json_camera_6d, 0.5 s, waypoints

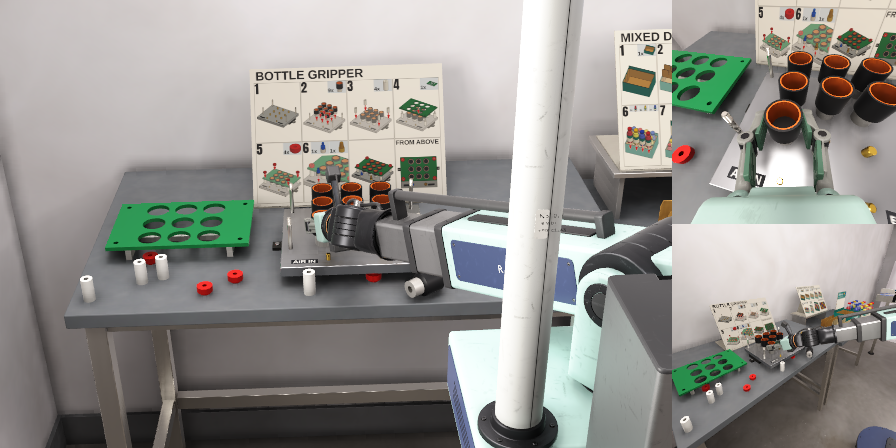R -24 -2 1760, -24 -4 97, 96 -15 23, 43. Camera 923, -3 -88 -48
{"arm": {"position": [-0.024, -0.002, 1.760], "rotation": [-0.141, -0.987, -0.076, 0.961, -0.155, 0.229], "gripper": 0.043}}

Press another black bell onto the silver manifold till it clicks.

{"arm": {"position": [-0.024, 0.005, 1.764], "rotation": [-0.141, -0.987, -0.073, 0.961, -0.154, 0.229], "gripper": 0.032}}
